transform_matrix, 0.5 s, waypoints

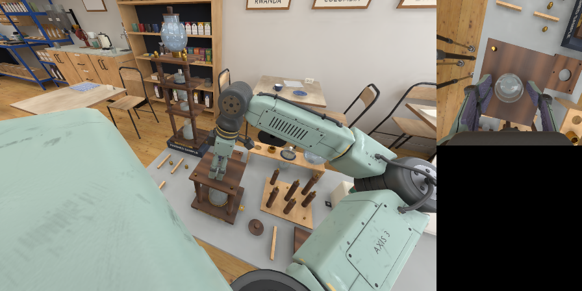R 431 305 227, -12 13 -98, 77 64 -1, 68. Base. Head 48 42. Camera 213 62 615, 50 55 -67, 74 -67 0
matrix: -0.631 0.767 -0.118 0.431 0.756 0.642 0.131 0.305 0.176 -0.007 -0.984 0.227; gripper: 0.068
base: 0.000 0.000 0.000
head: 0.833 0.730

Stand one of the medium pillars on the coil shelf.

matrix: -0.691 0.703 -0.172 0.477 0.684 0.712 0.162 0.246 0.236 -0.006 -0.972 0.244; gripper: 0.046
head: 0.830 0.730
